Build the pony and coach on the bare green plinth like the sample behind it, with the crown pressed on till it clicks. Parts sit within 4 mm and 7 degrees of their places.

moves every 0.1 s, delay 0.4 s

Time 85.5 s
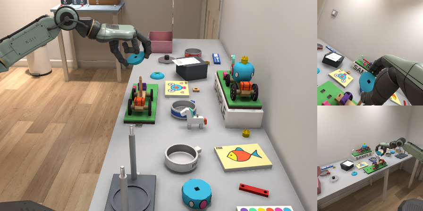C530 R482589495537591518592461511059t520517648i531596650m508594650r487552567e356579449

R502511499494495508500
R500507500498498503500
hold
hold
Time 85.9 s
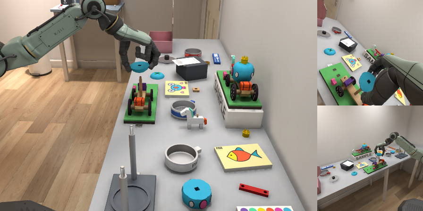C530 R486595491505600503595494532059t520517648i531596650m508594650r487552567e378576455

hold
R500501500499499500500
R500502500499498500500
R500502500500498500500
R500502500500498500500
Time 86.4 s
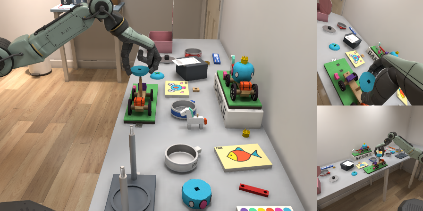C530 R485598491500600500594500535059t520517648i531596650m508594650r487552567e382574456

R500504499
R500506499
R500507500
R500507500
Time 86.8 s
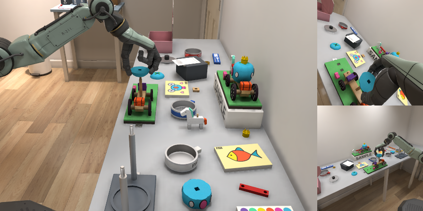C530 R486599491500600500593500537059t520517648i531596650m508594650r487552567e383574456

R500507500
R499506500
hold
R500501500
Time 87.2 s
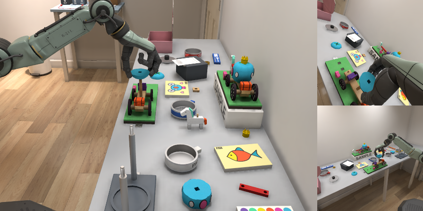C530 R486601491500600499592500538059t520517648i531596650m508594650r487552567e382575456

hold
Rt501507500
R500501500
R500508500
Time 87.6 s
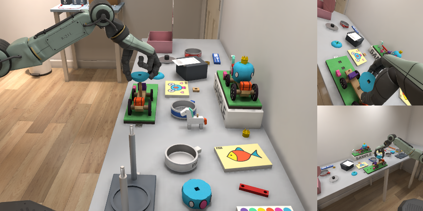C530 R485603491500600499592500538059t519517648i531596650m508594650r487552567e381575455

R500516500
R499521500501499500500
R500522500
R500522499501500500500
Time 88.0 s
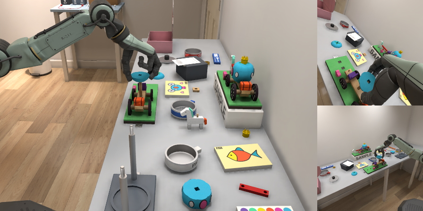C530 R486604491500600499592500538059t520517649i531596650m508594650r487552567e381575455

R499521499
R499516500501500500500
R500510500
R500505500
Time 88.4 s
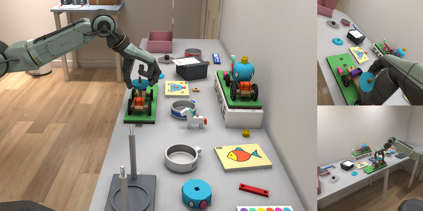C530 R486611491500600500592500539059t520517649i531596650m508594650r487552567e379575455

hold
hold
hold
Rt501504500i500498500m500498500
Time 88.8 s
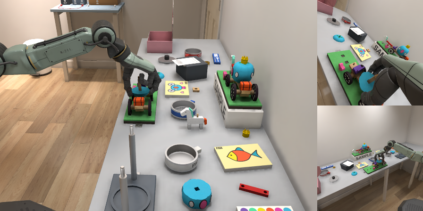C530 R486619491500600501592500539059t520517649i531596650m508594650r487552567e377576454

Rt501500500i500499500m500499500
Rt500499500i500501500m500501500
hold
Rt500499500i500501500m500501500
Rt500499500i500502500m500501500
Rt500495500i500505500m500506500r500500501
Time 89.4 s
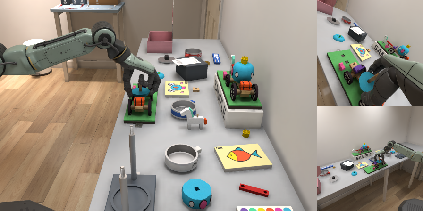C530 R486620491500600501592500539060t520517649i531596650m508594650r487552567e377576454

Rt500492500i500508500m500511500r500498505
Ri500505500r500499506
Rm500504500r500499506
Rt500499500r500499506
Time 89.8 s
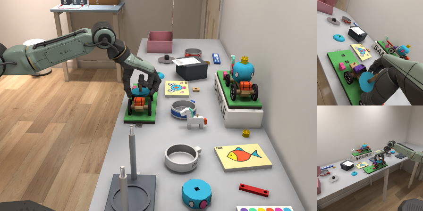C530 R485620491500600501592500539063t520515649i531598650m508596650r487552567e377576454

Rm500499500r500499505
R500496500r500499504
R500489500
R500484500
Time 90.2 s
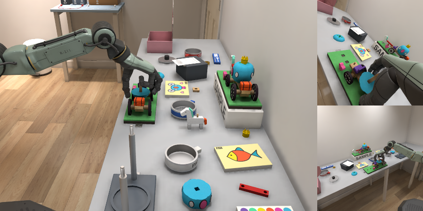C530 R485620491500600501592500539079t519508649i531605650m508606650r487550573e377576454

R500483500
R500487500
R500494500r500500501
hold
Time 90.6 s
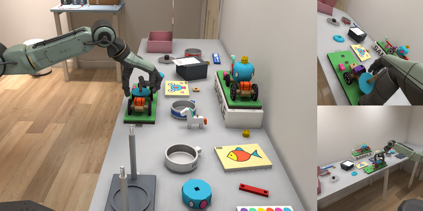C530 R485618491500600501592500539079t519507649i531605650m508605650r487549579e377576454

hold
R500492498t500498500i499502500m500501500
R502484495t500495500i499505500m500505500
R506486483500502500500t500493500i500507500m500506500
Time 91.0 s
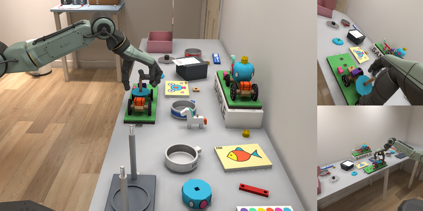C530 R485612491500600501592500539079t519507649i531605650m508605650r487549579e378576454

R511494469500504500500t500495500m500505500
R515500457500506500500i500502500
R517503451500509500500
R518505449499511500500
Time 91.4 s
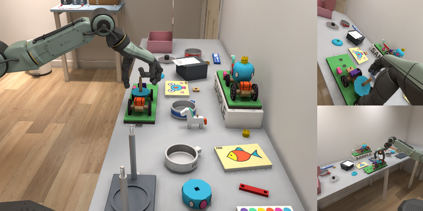C530 R486610490500600501592500539080t519506649i531606650m508606650r487549580e379575454

R518506449499512500500
R518506449499512500500
R518505448499513500500
R518505449499514500500
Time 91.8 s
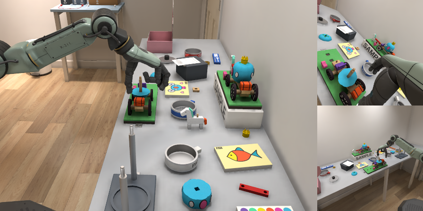C530 R492608472500600502595500530092t519500649i531612650m508612650r487549580e382575451

R519505449499514499500
R518505449499514499500
R518505449499514500500
R518505450499514500500
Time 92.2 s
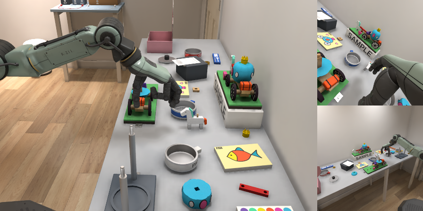C530 R499610453500600501599500514092t519500649i531612650m508612650r487549580e387573446

R518505449498514499500
R518505449499513499500
R518505449499513500500
R519505449499512500500
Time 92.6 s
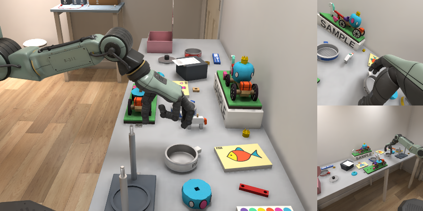C530 R508613427499600501600501490092t519500649i531612650m508612650r487549580e394570440

R519505450499510500500
R518506452499509499500
R515508457498507499500
R510512472
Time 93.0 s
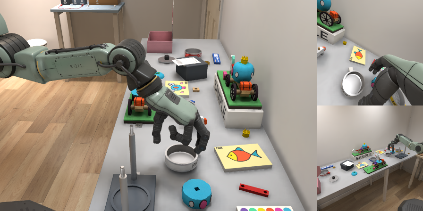C530 R516615404499600501596501470092t519500649i531612650m508612650r487549580e404564433

R505514487499501499500
R502509497
R501503501
hold
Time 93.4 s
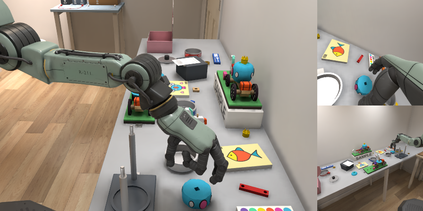C530 R523618383499600501591501458092t519500649i531612650m508612650r487549580e415555424

hold
hold
hold
hold
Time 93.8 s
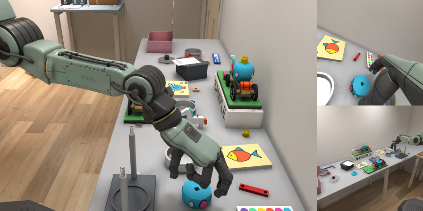C530 R525622379500600500590500457092t519500649i531612650m508612650r487549580e417552421

R500499501
hold
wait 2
R501507502
R502514504501501500500
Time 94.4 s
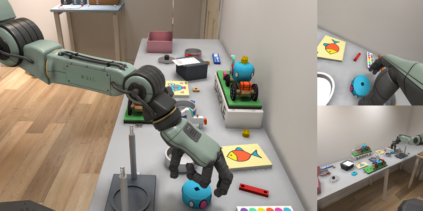C530 R525622380500600500590500457092t519500649i531612650m508612650r487549580e417552422

R503519504
R502522502
R500519501
R500512500
R500506500
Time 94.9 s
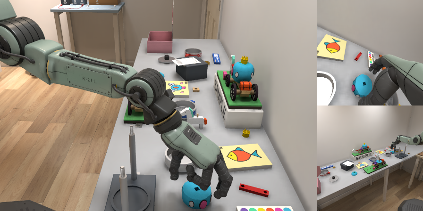C530 R525625380500600500590500457092t519500649i531612650m508612650r487549580e418552422

hold
hold
hold
Rt500501500i500498500m500499500
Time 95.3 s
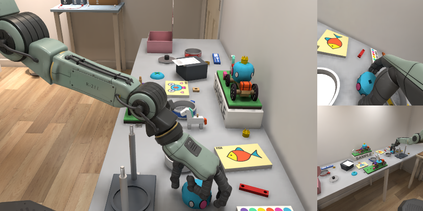C530 R526633381500600501590500456092t519500649i531612650m508612650r487549580e421548421

Rt500505500i500495500m500495500
Ri500495500
Rt500505500i500495500m500495500
Rt500504500i500495500m500495500
Rt500504500i500495500m500495500
Rt500504500i500495500m500495500
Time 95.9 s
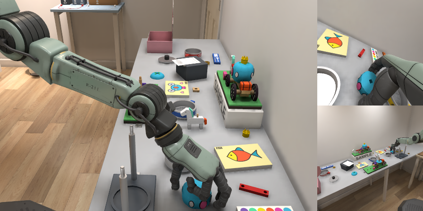C530 R526634381500600501590500456089t519502649i531609650m508610650r487549580e421548421

Rt500504500i500495500m500495500
Rt500504500i500495500m500495500
Rt500504500i500499500m500495500
Rt500499500m500499500
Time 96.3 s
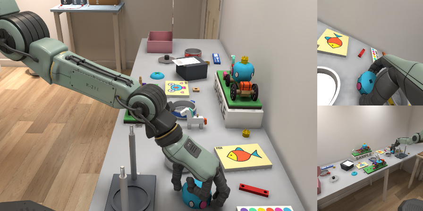C530 R526634381500600501590500456076t519508649i531603650m508603650r487549580e421548421

Rt500504500i500498500m500499499r500500499
Rt500508500i500496500m500497499r500500496
hold
R500498500t500508500i500496500m500496500r500500496
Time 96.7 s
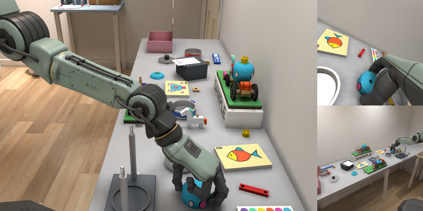C530 R526634381500600501590500456070t520510649i531599650m508598650r487549580e421548421

R500490500i500495500r500500497
R499480501r500500497
R496475507500499500500m500496499r500500497
R492473514500497501500i499496500r500501497
R486477522500495501500
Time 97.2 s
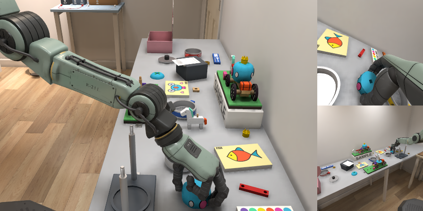C530 R526634381500600501590500456068t519511649i531598650m508598650r487549576e421548421

R482483529500492500500t501508500r500501497
R478487534500490500500
R476487538500488500500r500501497
R476487543501486501500
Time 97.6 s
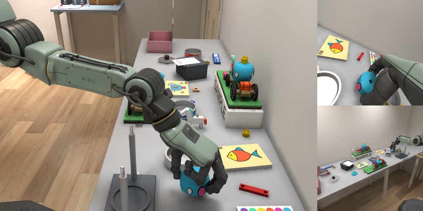C530 R524624384500600500591500458068t519511649i531598650m508598650r487549572e415554424

R476488547501484501500
R478488547501483501500
R479488548501482501500
R480487548501481501500
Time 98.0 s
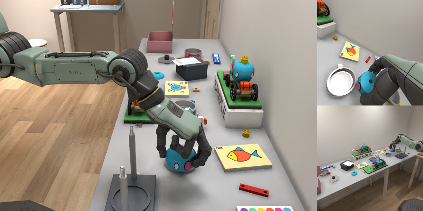C530 R515617398500600499596499471068t520511649i531598650m508597650r487550568e403564431

R481488549501481501500
R482488550501481501500
R483488550501481501500
R485487550501481500500
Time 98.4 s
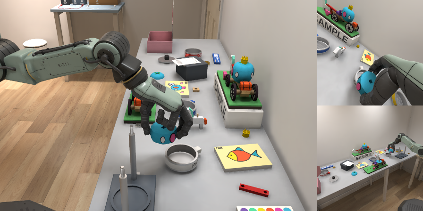C530 R506612416500600500600500492068t520511649i531598650m508597650r487551567e393570438

R486487551501481500500
R487487551501482501500
R487488551501483501500
R488488552501484501500
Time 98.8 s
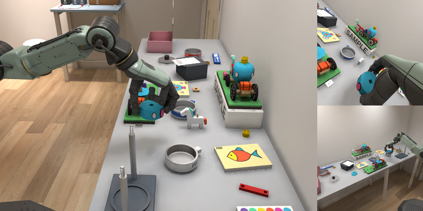C530 R496605440500600499597500524068t520511649i531598650m508597650r487551567e387573442

R490487552501485501500
R492487551501487500500
R494490547501490500500
R496495542501492500500
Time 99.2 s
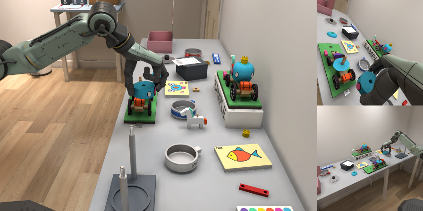C530 R490600462500600499587500549068t520511649i531598650m508597650r487551567e386573447

R497504528
R499510513
R500508503
R500503500500500500500
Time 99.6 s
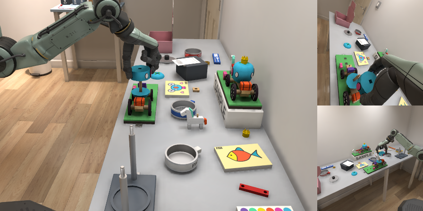C530 R487595481500600499577501564068t520511649i531598650m508597650r487551567e389572452

hold
hold
R500502500
R501504500
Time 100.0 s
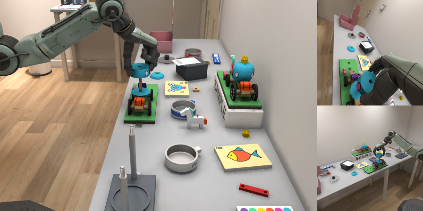C530 R486597492500600500574500568068t520511649i531598650m508597650r487551567e389572454

R501505500
R500506500t499508500m500497500r500501500
R499507500
R499507500
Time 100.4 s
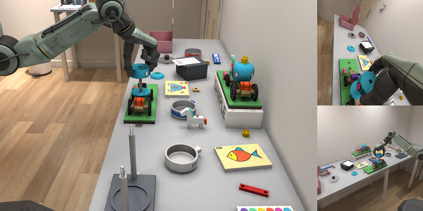C530 R486598492500600499574501568068t520511649i531598650m508597650r487551567e388573454

R500506500
R500506500
hold
R500501500
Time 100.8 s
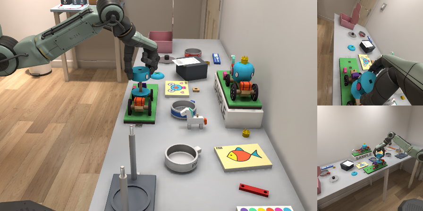C530 R486601492499600500573501568068t519511649i531598650m508598650r487552567e388573454

hold
hold
Rt501508499
hold
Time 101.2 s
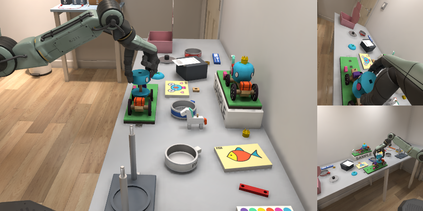C530 R486603492500600500574501568068t519511649i531598650m508598650r487552567e387573454

R500504500499500500500
R500511501
R500518501499501499500
R500521500498501498500
R499519500
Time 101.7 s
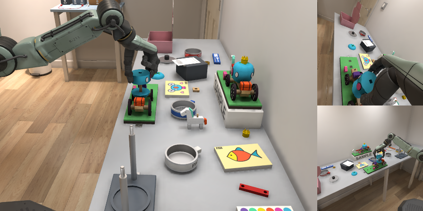C530 R486603492500600500574501568068t519511649i531598650m508598650r487552567e387573454

R499513500
R500507500
hold
hold
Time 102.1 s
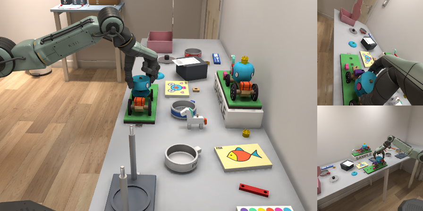C530 R486610492501600497574501567068t519511648i531598650m508598650r487552567e385574454

hold
hold
R500500500t501506500i500497499
Rt500502500i500499500m500499500
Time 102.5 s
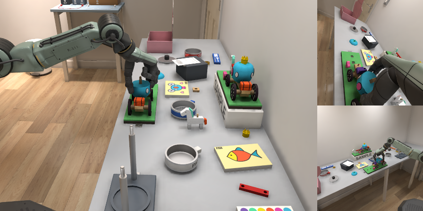C530 R486614492501600497574501567068t519511648i531598650m508598650r487552567e383574454

Rt500499500i500501500m500501500
hold
Rt500499500i500501500m500501500
Rt500499500i500501500m500501500
Rt500497500i500503500m500503500
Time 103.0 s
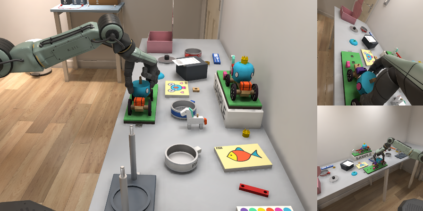C530 R486614492501600497574501567069t519511648i531599650m508598650r487552567e383574454

Rt500494500i500507500m500508500r500498503
Rt500496500m500507500r500497507
Rr500497508
R500499500r500499507
R500493500t500501500r500500505
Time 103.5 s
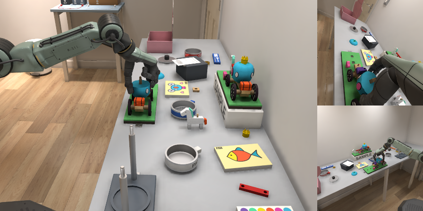C530 R486614492501600497574501567075t519508648i531601650m508601650r487552567e383574454

R500486500
R500483500r500500502
R500484500
R500490500
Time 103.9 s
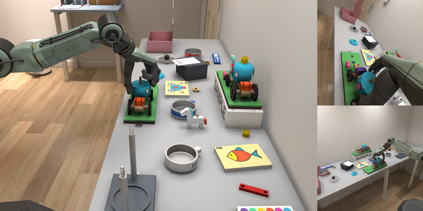C530 R486614492501600497574501567083t519505648i531606650m508607650r487548576e383574454

hold
hold
hold
Rt500498501i498503501m499493498
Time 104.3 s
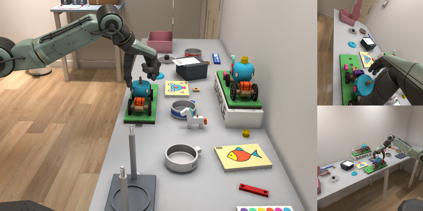C530 R486607492502600497574501567082t519506648i531607650m508607650r487549579e385574454

Rt500492501i495509501m498473489
Rt501486500i493514499m498456468
Rt501485499i493513498m500457453
Ri494509498m503476455
Rm502492474
hold
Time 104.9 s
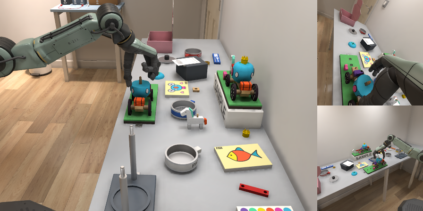C530 R486607492501600497574501567082t519502649i528611651m507595646r487549579e385574454

Rm500500497
Rt500499500
hold
Rt500504501i500499500
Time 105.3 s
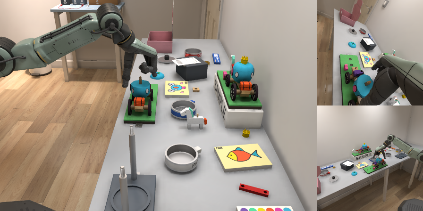C530 R486607492501600497574501567082t520488648i520624649m508553593r487549579e385574454

R500495501t500508501i500496501
R500487502t500511501i500494501
R501485510500501500500t499510501i499494500
R501491522500502501500i499495498
R502499536500503500500t500505499
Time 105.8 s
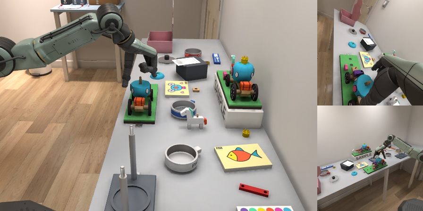C530 R486607492501600497574501567082t520487647i520623649m508553590r487549579e385574454

R503505546500505500500t500504498i500499497
R503508550501506500500t500506499i500499499
R503508551501507500500t500502499i500495500
R502509550501508500500t500503500
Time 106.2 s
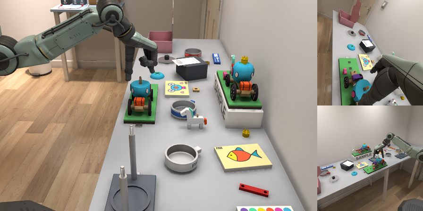C530 R486602495501600497575501566063t519500651i520610652m508553590r487549579e387573456

R503508551502508499500t501508500i501489500m500499498r500500499
R503509551502508499500t500502500i500499500m500499500r500500501
R503509550501508499500r500500501
R503509551501508499500m500500501
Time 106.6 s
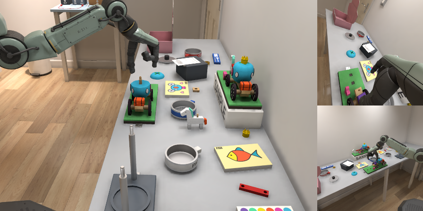C530 R487605518500600497581502559055t519506649i519607650m508553590r487549579e390571464

R503510551501507499500
R503513547501506500500
R503518540502505500500
R502520527501503499500
